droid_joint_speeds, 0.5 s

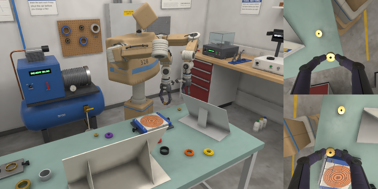R joints 104 -3 -117 114 -59 1 -140, 273 -65 98, 1 1 -100, 96 -27 1, 20, tips 0 -19 146, 0 17 146. L joints 98 10 -114 102 -66 3 140, 348 121 94, 0 -1 -100, -74 67 -1, 20, tips 0 18 145, 0 -18 146. Torso joints 616. Base. Camera 823 -1199 728, -50 76 -41, 84 54 -1

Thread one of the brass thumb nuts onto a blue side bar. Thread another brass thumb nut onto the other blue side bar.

[0.05, 0.10, -0.05, 0.46, 0.04, -0.21, -0.50, 0.95, 0.000, 0.000, 0.000, 0.000, 0.000, 0.000, -0.05, -0.26, 0.14, 0.17, -0.09, -0.08, 0.51, 0.96, 0.000, 0.000, 0.000, 0.000, 0.000, 0.000, 0.001, 0.000, 0.000, 0.000]
